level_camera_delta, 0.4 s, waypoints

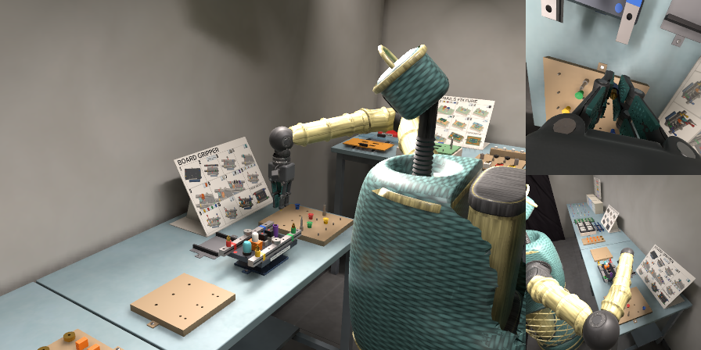R 67 672 1681, 0 100 0, -81 0 59, 11. Base. Camera 783, 0 32 95, 100 0 0

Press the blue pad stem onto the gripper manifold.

R453498427499500500489 B500500500
